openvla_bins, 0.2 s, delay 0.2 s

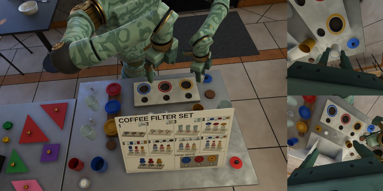R 67 -95 661, 9 51 85, 72 -62 30, 110. L 278 -92 865, 24 59 77, 57 -73 38, 34. Base. Camera 838, -9 -51 -85

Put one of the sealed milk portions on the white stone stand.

117 140 135 128 128 128 255 112 146 129 128 128 128 64 128 128 128
